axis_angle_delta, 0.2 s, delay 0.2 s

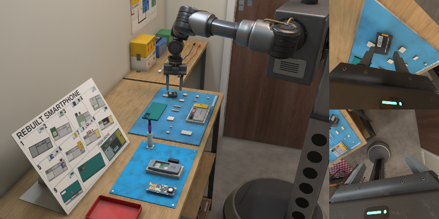R 376 -204 1234, 0 0 -100, 0 -100 0, 110. L 581 128 871, -4 14 -99, -84 -54 -4, 53. Camera -197 1481 1644, 45 -74 -50, -85 -53 0

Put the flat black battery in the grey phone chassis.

right position: 0.0 0.1 0.0
left position: 0.9 -0.3 -0.3; rotation: 0.73 -0.29 0.62 1.1
